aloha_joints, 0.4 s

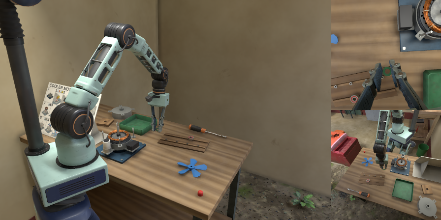R joints -20 40 4 93 -5 55 -10, 492 186 111, -12 -8 -99, -58 81 1, 22. Torso joints 392. Base. Camera -184 -870 742, 52 76 -39, 82 -57 0
[-0.348, 0.697, 0.066, 1.622, -0.080, 0.966, -0.173, 0.16, 0.392, 0.000, 0.000, 0.000]

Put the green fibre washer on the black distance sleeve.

[-0.477, 0.631, 0.095, 1.609, -0.058, 1.263, -0.034, 0.14, 0.392, 0.000, 0.000, 0.000]
